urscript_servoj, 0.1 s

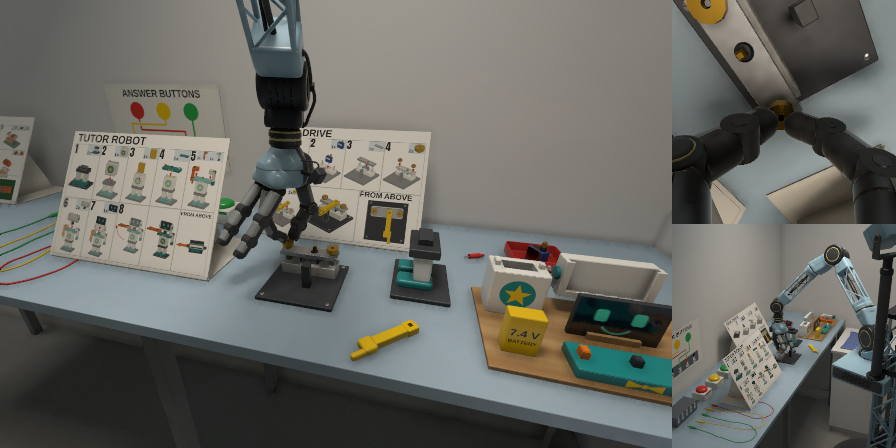R joints 24 42 36 107 -32 45 -134, 683 46 92, -5 1 -100, -96 26 5, 4, tips 0 -17 174, 30 118 163, 0 10 174, -30 121 160. Torso joints 492. Base. Camera 246 -341 369, 78 48 -41, 53 -85 0
servoj([0.4129, 0.7286, 0.6344, 1.8705, -0.5641, 0.7841, -2.3473])
rq_move(248)
set_thumb([0.000, -0.017, 0.174])
set_index([0.030, 0.118, 0.163])
set_middle([0.000, 0.010, 0.174])
set_ring([-0.030, 0.121, 0.160])
set_torso([0.492])
set_base([0.000, 0.000, 0.0000])

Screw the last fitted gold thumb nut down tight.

servoj([0.3455, 0.6999, 0.5259, 1.8820, -0.4543, 0.7183, -1.9732])
rq_move(255)
set_thumb([0.000, -0.005, 0.170])
set_index([0.030, 0.112, 0.168])
set_middle([0.000, -0.006, 0.167])
set_ring([-0.030, 0.112, 0.167])
set_torso([0.491])
set_base([0.000, 0.000, 0.0001])
